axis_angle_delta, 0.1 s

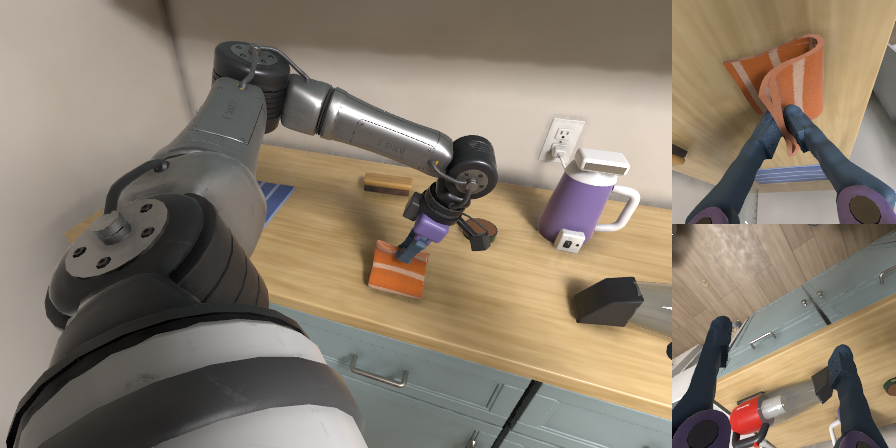R 441 56 1106, 0 0 -100, 0 100 0, 100. L 402 466 953, -18 30 -94, -70 -71 -10, 3. Camera 77 79 1386, 34 72 -60, 90 -43 0

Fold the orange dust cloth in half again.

right position: 0.0 0.0 0.0
left position: 1.7 1.7 -1.1; rotation: -0.71 0.70 -0.03 9.0; gripper: 0.0
